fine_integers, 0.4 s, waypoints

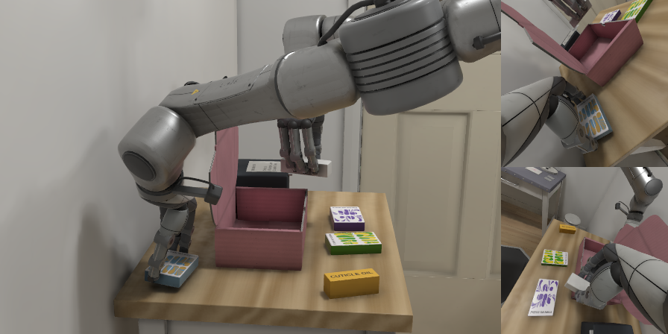R 461 -245 119, -17 -6 -98, 44 89 -13, 21, tips 15 28 134, 25 65 136, 7 66 135, -11 65 132. L 710 -33 32, 20 -6 -98, 27 96 0, 85, tips 11 -3 134, 24 -107 136, 6 -101 135, -11 -101 131. Camera 644 935 449, -6 -96 -27, -100 6 0
46146,-24473,11904,-6992,-29036,1419,2093,1490,2830,13411,2515,6503,13585,650,6582,13469,-1131,6452,13201,70990,-3344,3151,3956,29061,-409,8502,1072,-264,13415,2427,-10705,13644,636,-10068,13533,-1117,-10076,13122

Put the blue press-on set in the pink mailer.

52392,-21508,8828,-4964,-29569,1519,591,1648,4187,13043,2397,5728,13271,633,6299,13362,-1130,6060,13011,69882,2980,7952,3603,29074,-448,6697,1036,-1315,13458,2427,-10305,13744,637,-9189,13534,-1117,-9976,13122
